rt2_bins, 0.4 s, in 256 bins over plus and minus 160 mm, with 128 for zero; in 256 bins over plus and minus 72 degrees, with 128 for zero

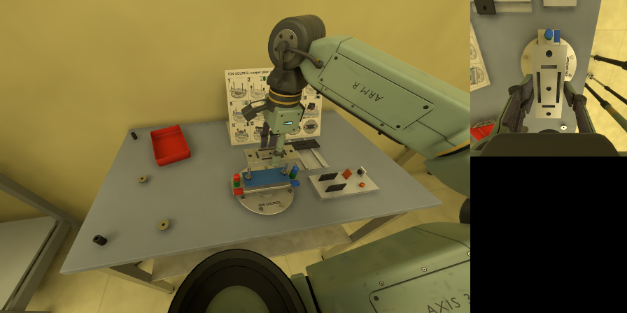R 555 -86 1025, 0 0 -100, -98 -19 0, 52. Base. Head 2 45. Camera 237 2 1328, 70 2 -71, 3 -100 0

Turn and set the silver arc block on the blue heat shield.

0 127 128 123 128 128 128 162 128 128 128 128 128
